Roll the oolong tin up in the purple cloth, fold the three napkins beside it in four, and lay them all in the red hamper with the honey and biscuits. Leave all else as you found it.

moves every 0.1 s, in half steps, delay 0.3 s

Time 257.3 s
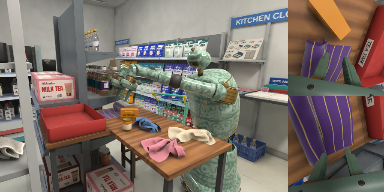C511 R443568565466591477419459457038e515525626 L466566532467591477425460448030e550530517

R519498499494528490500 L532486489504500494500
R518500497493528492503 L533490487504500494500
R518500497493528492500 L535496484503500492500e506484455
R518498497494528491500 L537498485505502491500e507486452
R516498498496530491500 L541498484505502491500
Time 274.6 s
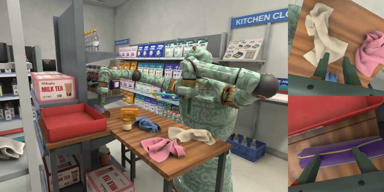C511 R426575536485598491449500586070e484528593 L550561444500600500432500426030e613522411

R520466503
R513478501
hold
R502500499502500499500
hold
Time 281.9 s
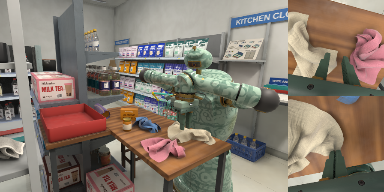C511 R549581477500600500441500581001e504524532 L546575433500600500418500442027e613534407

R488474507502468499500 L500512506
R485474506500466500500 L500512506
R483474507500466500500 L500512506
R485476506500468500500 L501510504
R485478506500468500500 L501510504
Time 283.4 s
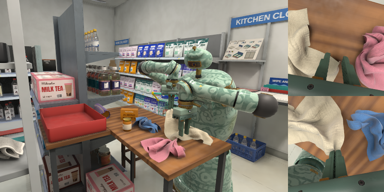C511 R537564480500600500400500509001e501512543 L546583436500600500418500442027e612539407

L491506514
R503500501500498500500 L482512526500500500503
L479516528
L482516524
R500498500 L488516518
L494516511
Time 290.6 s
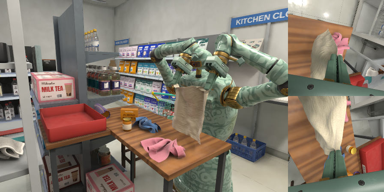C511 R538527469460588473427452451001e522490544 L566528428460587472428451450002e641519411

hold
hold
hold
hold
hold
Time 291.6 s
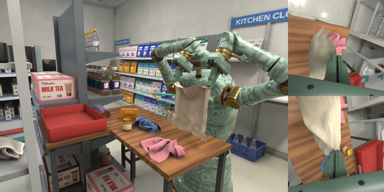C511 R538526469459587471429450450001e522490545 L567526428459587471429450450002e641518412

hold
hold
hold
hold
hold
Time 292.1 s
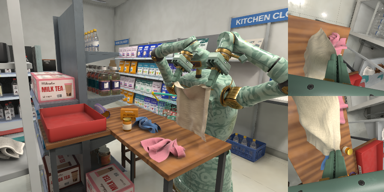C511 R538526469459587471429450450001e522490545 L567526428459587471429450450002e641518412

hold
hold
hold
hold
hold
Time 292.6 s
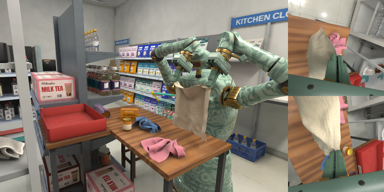C511 R538526469459587471429450450001e522490545 L567526428459587471429450450002e641518412

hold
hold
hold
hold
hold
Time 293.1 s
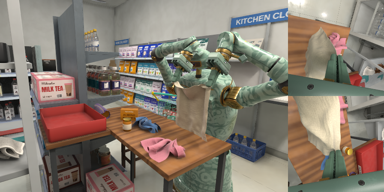C511 R538526469459587471429450450001e522490545 L567526428459587471429450450002e641518412

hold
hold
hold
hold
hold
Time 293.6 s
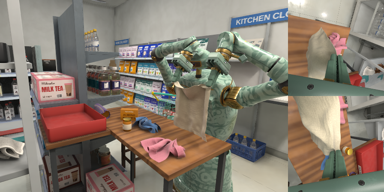C511 R538526469459587471429450450001e522490545 L567526428459587471429450450002e641518412

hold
R501500502 L505500496
R500500504e494506496 L507500491
Re491510495 L511498489
R500498504 L511498489
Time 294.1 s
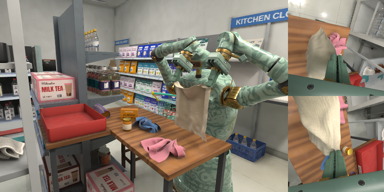C511 R538526469459587471429450450001e522490545 L568526428459587471429450450002e642519412

R498498505 L510498487
L508498488
R499500503 L509498490
R499498503 L509500490
R500498504
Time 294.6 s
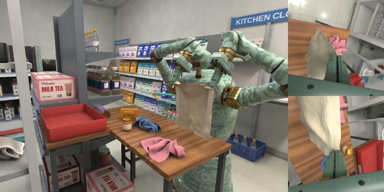C511 R538526469459587471429450450001e521491545 L570526424459587471429450450002e644521411

L504498499
hold
hold
hold
hold
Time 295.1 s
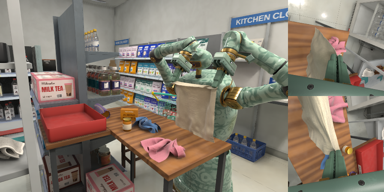C511 R537526470459587471429450450001e520491545 L571526423459587471429450450002e645522411

hold
hold
hold
hold
hold
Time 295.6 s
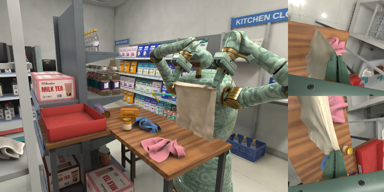C511 R537526470459587471429450450001e520491545 L571526423459587471429450450002e645522411

hold
hold
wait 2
B491500500
B476500500
B463500500
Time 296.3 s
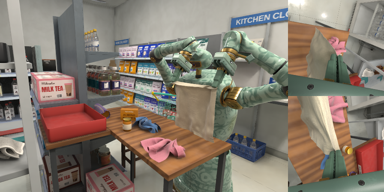C511 R537526470459587471429450450001e520491545 L571526423459587471429450450002e645522411

B456500501
B457500501
L497502499 B468500500
B484500500
hold
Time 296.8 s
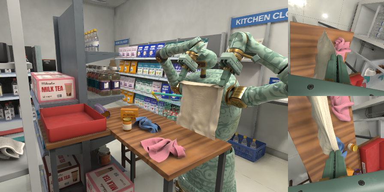C511 R551525479459587471429450450001e536491556 L585525432459587471429450450002e661522422

hold
hold
R503496503
hold
hold
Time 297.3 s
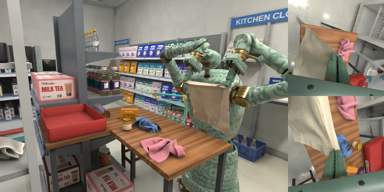C511 R556526482460587471429450450001e539491558 L589526435459587471429450450002e664522424

hold
hold
hold
R507508506 L506508504
R511516511 L510518509
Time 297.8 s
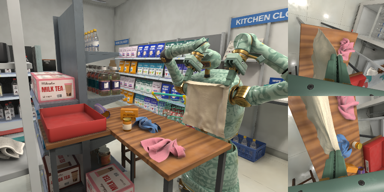C511 R556526483459587471429450450001e539491558 L590526436459587471429450450002e664522424

R510520509 L510522509
R507520506 L507522506
R504522505 L503522503
R503522501 L501522502
R497524497502500499500 L497524497502500499500
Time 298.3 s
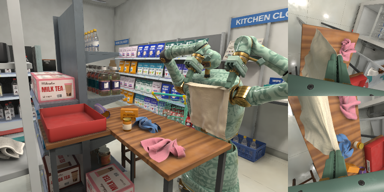C511 R558528484459587471429450450001e538492558 L591529437459587471429450450002e666523424

R491526493503500497500 L491526493503498497500
R482528488504500494500 L482526488504500494500
R474528484504500494500 L474526482502500495500
R471528481502500495500 L472528479503500497500
R470528480502500495500 L472528479503500497500
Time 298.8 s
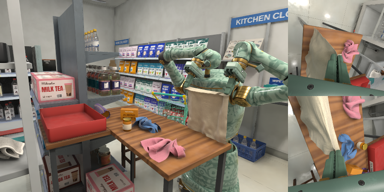C511 R557535483460587472429451449001e535495556 L590536436460587472429452449002e666527423

R472528479503500497500 L473528481503500497500
R473530481505500496500 L473530481502500495500
R473532481 L473532481502500495500
R471532481502500495500 L470532480503500497500
R470532480502500495500 L470532480503500497500
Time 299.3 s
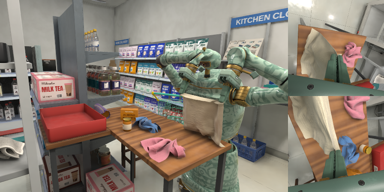C511 R549544477465590475426457448001e531502552 L582545430465590475426457448002e660530421

R470532478503500497500 L470532480503500497500
R470534480503500497500 L470532480503500497500
R470532480502500495500 L470532478503500497500
R470530480502498495500 L470530480501500497500
R470528480503500497500 L472528479501500497500
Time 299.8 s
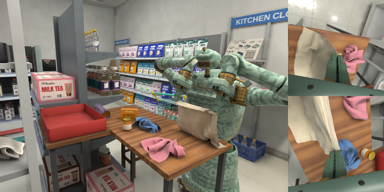C511 R541552472468592478425462447001e528507550 L575553425469592478424462447002e655533419

R473524481 L473524481
R473524481500500500500 L473524481
R471524481 L473522481
R473524481 L473522481
R473522481 L473522481
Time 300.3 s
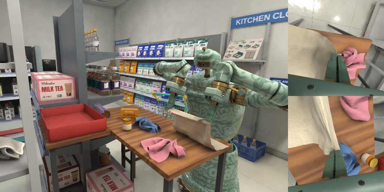C511 R533561466472594481423466446001e527514546 L566561419472594481423466446002e648537418

R473520481 L473522481
R473520481 L473520481
R474520482 L474518482
R474518482 L474518482
R476518482 L476518482
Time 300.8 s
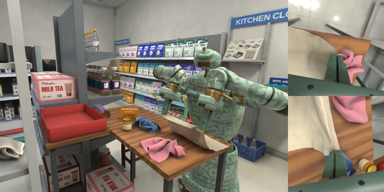C511 R525567461472594481423466446001e526519543 L559568414472594480423466446002e643541418

R476516482 L476516482
R476514484 L476514484
R486508491 L486508491
hold
hold
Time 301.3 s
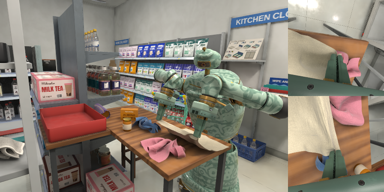C511 R517573455472594481423466446001e528525538 L551574408472594481423466446002e635544418

hold
hold
hold
R518492512499500503500 L514492509498500501500
R533488523497500503500 L527486519497500503500
R540486531495500504500e477488524 L533486523497500503500
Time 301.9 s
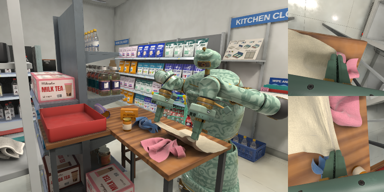C511 R516574455472594481423466446001e529526538 L549575407471594480423465446002e635544419

R540492531496498506500e480492521 L531492524497500503500
R537498528498500505500e487490520 L531498524498500505500
R539498528497500503500e493486514 L534498525498500505500
R542500531497500503500 L537500528498500505500
R540508531498500505500 L539508528497500503500
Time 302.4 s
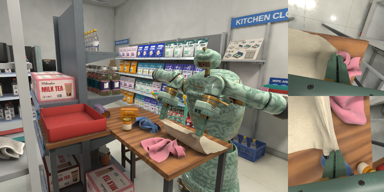C511 R524572460469592478425461447001e524523543 L555572411469592478424462447002e642544418

R540516529498500505500 L541516527497500503500
R540522529497500503500 L542520529498500505500
R537524528497500503500 L537522528498500505500
R534524527498500505500 L534524527497500503500
R530524522 L532524522
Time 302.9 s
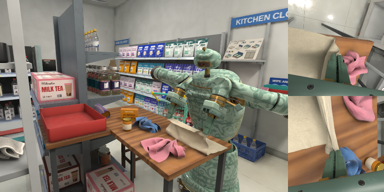C511 R535574468464590474427456448001e522520547 L566575419464590475427456448002e656546418

R530524520 L530524520
R527522519 L524524518500500500500
R523524519 L523524519
R519524516 L521522515
R518522512 L518522512
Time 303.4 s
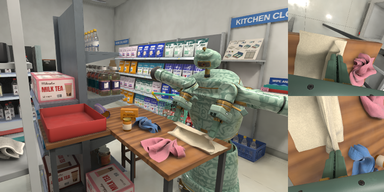C511 R544581474461588473428453449001e522522546 L575582425462588473428453449002e665548420

R512512508 L511514506
hold
R501500502
L501498502
hold
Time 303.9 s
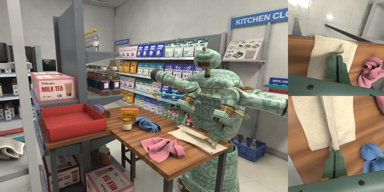C511 R548586477461588473428453449001e522523545 L579587428462588473428453449002e669549421

hold
R509498494502498499500 L508498493500498500500
R516500487 L514500486502498499500
R520500486503498497500 L517500484504498499500
R517500489503498497500 L516500485503498497500
R514500492 L513500490
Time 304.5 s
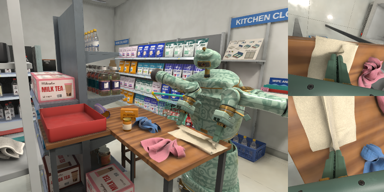C511 R549586476462589473428454448001e523524543 L580587427462589473428454448002e670549421

R514502492502498499500 L514502492501498497500
R513502495503498497500 L511502496504496499500
R511502500503498497500 L507502497
R506504504 L504504500
R507506506 L505506502
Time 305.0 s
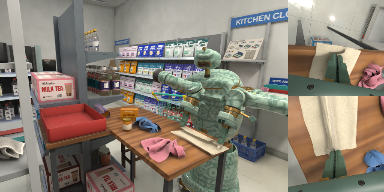C511 R553587473465590475428457446001e526525540 L584588424465590475428457445002e674549422

R507508506 L506508504
R506510504 L506510504
R503506503
L501502502
hold
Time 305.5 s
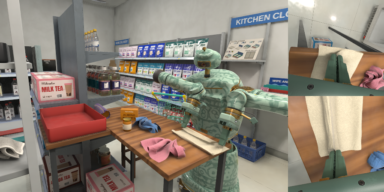C511 R555589474466591476428458445001e526526540 L585590424465590475428457445002e675549423

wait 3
R501500502
hold
hold
R500500500503500497510 L501498497504500494510
R499498498506500493513 L501496497507500491512
R500498496507500491500 L501496497507500491500
R504498499507500491510 L504498500505500491510
R505498502 L507500502
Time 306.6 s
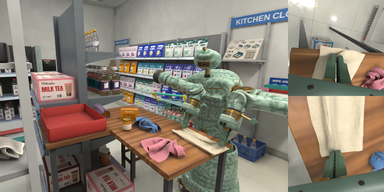C511 R555590474466591476428459445001e526526540 L585590424466591476428459444012e674549423

R507498506501500497500 L509500505501500497500
R512498508502500495500 L513498510504500494500
R518500512505500491500 L516498513507500491500
R519502514508500488500 L519500514508500488500
R521502515508500488500 L521502515508500488500
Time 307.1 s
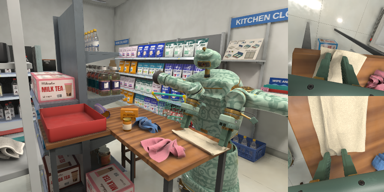C511 R556589474473594481425467443024e526527540 L587590424472594481425466443024e673549422

R522502517508500488500 L522502517508500488500
R521500515509500490500 L522502517508500488500
R519500514509500490500 L519500514508500488500
R515498511506500489500 L515498511507500491500
R509492507503500492500 L513490510504500494500
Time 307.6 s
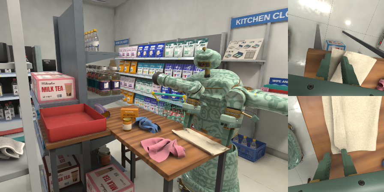C511 R561590477482597487422477441024e525529540 L591590428481597487423477441024e672548422

R506482504 L511480506
R503466503 L509466505
R503452503e504476505 L506454504
R501442502e508472503 L504444505
R501442502 L503442503
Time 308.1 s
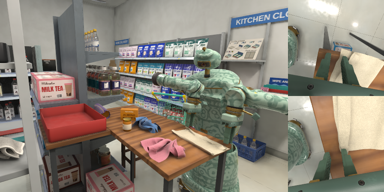C511 R564588480489599491421486440024e525529540 L595588430488599492421486440024e672547422

R503462501 L503462501
L501486502
hold
hold
R489514468505500496500 L468514489503500497500
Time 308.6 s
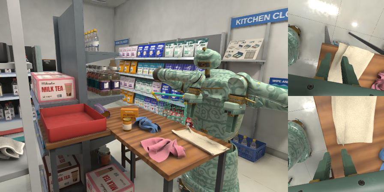C511 R565575480489599491421486440024e526522542 L596576431488599492421485440024e671544421

R478528433508500493500 L437528476507500491500e431496482
R472536423507500491500 L425536469508500488500e418500483
R476530434505500491500 L437530476505500491500
R485526452504500490500 L453526484505500491500
R488526464505500491500 L466526485505500491500
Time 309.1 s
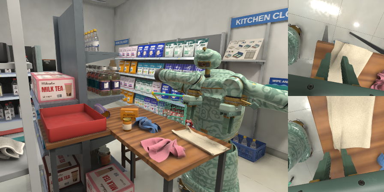C511 R563578473492600495421490440024e529525538 L590579429492600495421490440024e663544419

R489526477502500495500 L477526490
R490524487 L487524494
R493522494 L490520497
R494520496 L492520497500500500500
R496516495500500500500 L495516498
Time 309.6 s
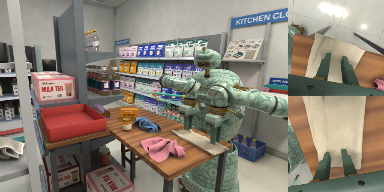C511 R558586461500600501420500440024e536532530 L577587424500600500420500440024e649546418

R499510498 L497510499
R503504501 L501504502
R505500502 L506500504
R510500504 L511498506
R516498509 L514498509
